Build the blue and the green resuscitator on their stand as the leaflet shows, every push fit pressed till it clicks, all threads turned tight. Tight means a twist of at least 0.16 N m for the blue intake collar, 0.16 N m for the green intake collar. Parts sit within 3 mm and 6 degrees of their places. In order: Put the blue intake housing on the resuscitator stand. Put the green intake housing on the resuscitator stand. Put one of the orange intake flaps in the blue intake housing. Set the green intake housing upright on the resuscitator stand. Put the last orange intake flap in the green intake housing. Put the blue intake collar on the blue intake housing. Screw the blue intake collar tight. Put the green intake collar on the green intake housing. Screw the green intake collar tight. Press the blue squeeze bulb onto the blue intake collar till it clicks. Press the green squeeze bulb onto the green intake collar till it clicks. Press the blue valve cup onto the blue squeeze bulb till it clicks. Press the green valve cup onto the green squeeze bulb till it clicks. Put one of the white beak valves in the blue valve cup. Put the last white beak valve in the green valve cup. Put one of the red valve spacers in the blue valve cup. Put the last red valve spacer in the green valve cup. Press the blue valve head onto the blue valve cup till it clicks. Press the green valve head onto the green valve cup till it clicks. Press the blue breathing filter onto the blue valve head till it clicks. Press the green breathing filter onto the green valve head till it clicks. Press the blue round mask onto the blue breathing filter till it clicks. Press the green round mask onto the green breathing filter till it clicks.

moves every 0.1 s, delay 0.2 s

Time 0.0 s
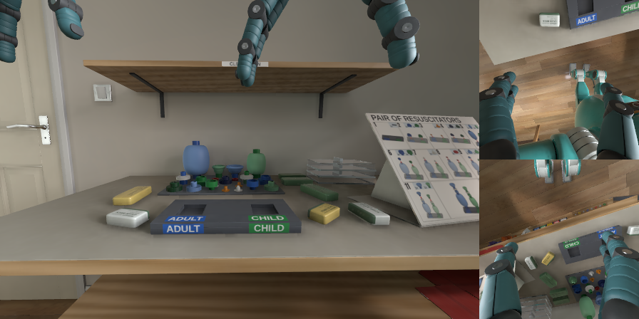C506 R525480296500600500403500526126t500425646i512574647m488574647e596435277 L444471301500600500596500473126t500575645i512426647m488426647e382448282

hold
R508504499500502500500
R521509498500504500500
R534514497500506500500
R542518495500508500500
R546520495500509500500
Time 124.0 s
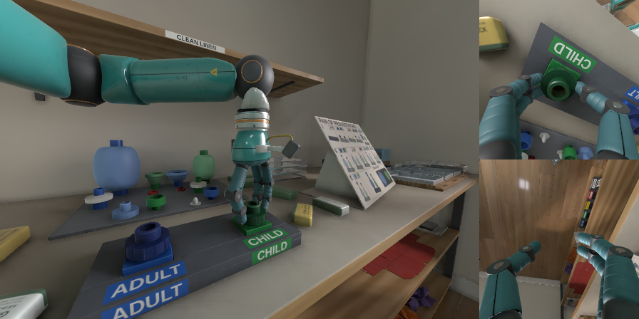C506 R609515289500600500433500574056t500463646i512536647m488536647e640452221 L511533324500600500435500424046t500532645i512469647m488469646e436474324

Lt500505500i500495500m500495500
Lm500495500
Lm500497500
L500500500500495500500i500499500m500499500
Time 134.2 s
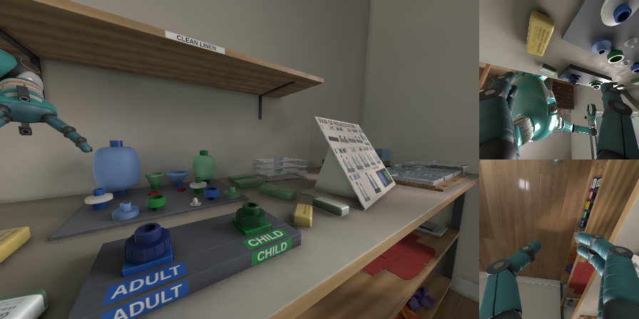C506 R609515289500600501433499574056t500463646i512536647m488536647e640453221 L404504330558572462554500584126t500575646i512426646m488426647e378453278

L477500539499465493500
L482502545501466492500
L489504549502468492500
L495504549502471493500
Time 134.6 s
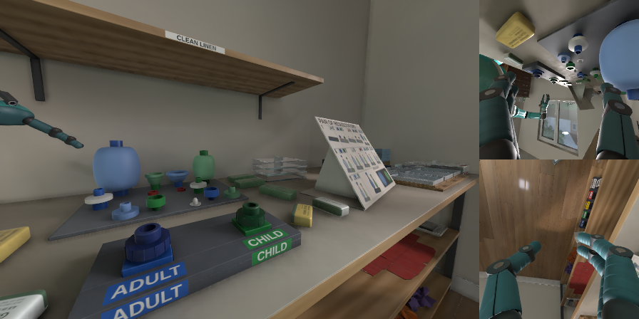C506 R609515289500600501433499574056t500463646i512536647m488536647e640453221 L392503345577564497503501600126t500575646i512426646m488426647e378456280

L500504542502477494500
L503504533502483496500
L503502519502491498500
hold
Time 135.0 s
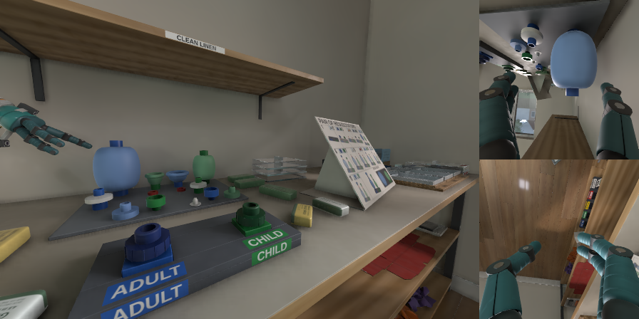C506 R609515289500600500433499574056t500463646i512536647m488536647e640453221 L388505367577555533461501592126t500575646i512426646m488426647e379459283

L501500501500499500500
hold
hold
hold
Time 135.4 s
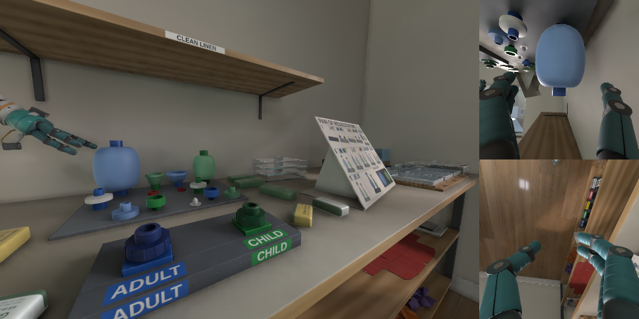C506 R609515289500600500433500574056t500463646i512536647m488536647e640453221 L389505372575553540453500588126t500575646i512426646m488426647e380459284

L511510507
L523519514
L530523518
L530521517t500495500i500505500m500504500
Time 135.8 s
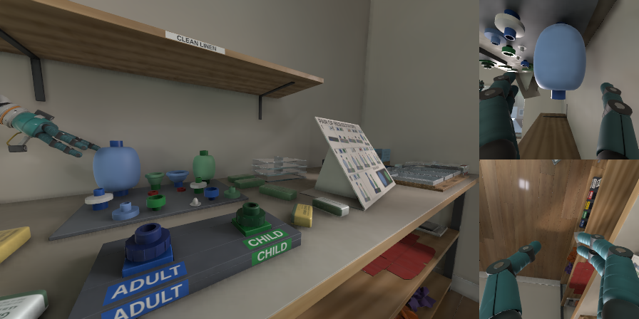C506 R609515289500600501433499574056t500463646i512536647m488536647e640453221 L393508374575553540453500588126t500575646i512426646m488426647e380460284

L524516512m500505500
L514510507i500505500m500505500
L506505504t500497500i500505500m500504500
L503502502t500497500i500505500m500504500
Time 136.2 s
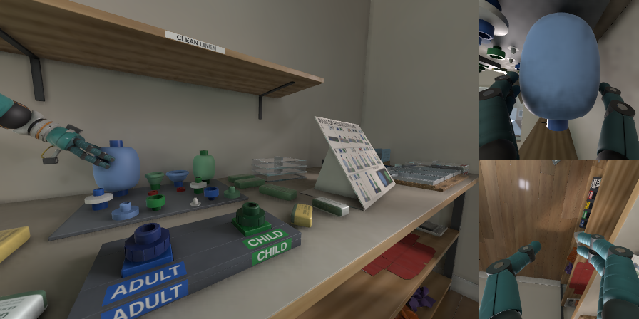C506 R609515289500600500433500574056t500463646i512536647m488536647e640453221 L404516380575553540453500588123t500571646i512431647m488431647e382463288

Lt500497500i500505500m500504500
Lt500501500i500499500m500504500
Lt500502500m500504500
Lt500499500i500502500m500499500
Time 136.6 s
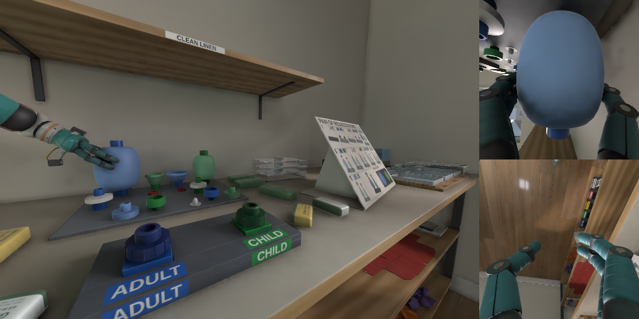C506 R609515289500600500433500574056t500463646i512536647m488536647e640453221 L405517381575553540453500588116t500569646i512435646m488436647e382463289

Lt500485503i500513502m500509502
Lt500471504i500523503m500520503
Lt500461502i500530502m500529502
Li500530502
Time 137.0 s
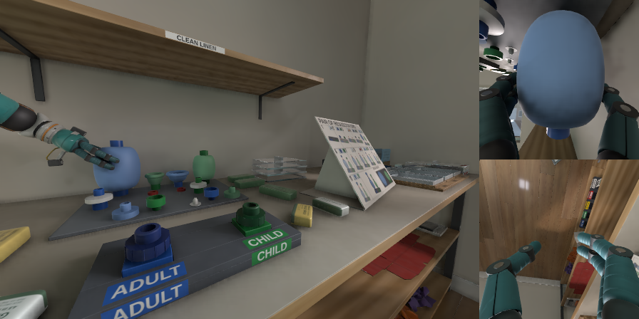C506 R609515289500600500433500574056t500463646i512536647m488536647e640453221 L405517381575553540453500588114t500568646i512436647m488438647e382463289

L500499500t500462501i500531502m500528501
L500494500m500529501
L500486499
L502475496500501499500
L506468492500503499500
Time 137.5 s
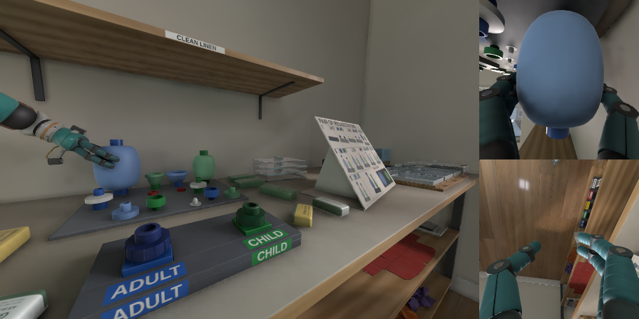C506 R609515289500600500433500574056t500463646i512536647m488536647e640453221 L405515381575553540453500588112t500566646i512436647m488438647e382463289

L515468481500505500500
L524472470500508500500
L530479464500510500500
L533484462500511500500
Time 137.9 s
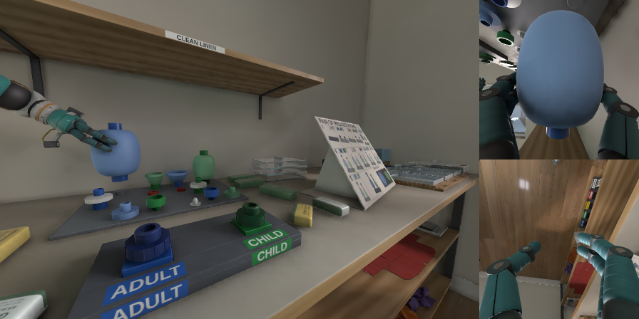C506 R609515289500600500433500574056t500463646i512536647m488536647e640453221 L410502374577553536458501591112t500566646i512436647m488438647e380457283

L534489461500512500500
L535492462500512500500
L536495462500513500500
L537496462500514499500e497497488
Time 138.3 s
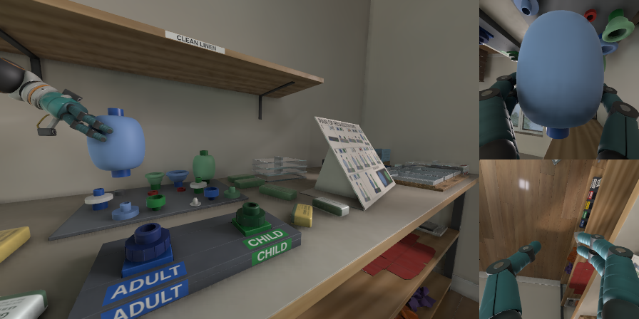C506 R609515289500600500433500574056t500463646i512536647m488536647e640453221 L423496359581553524471500596112t500566646i512436647m488438647e376451272

L537497462500514499500e497500490
L536497462500515500500
L535497461499516500500
L536497461499516500500
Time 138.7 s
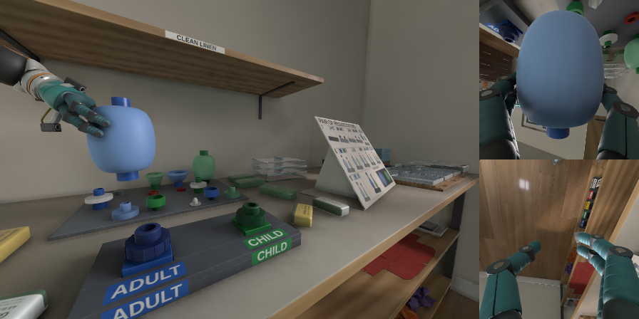C506 R609515289500600500433500574056t500463646i512536647m488536647e640452221 L441494340585553505494500600112t500566646i512436647m488438647e375448266

L536500461500518500500
L535503461500519500500
L535506462500521500500
L534508464500521500500
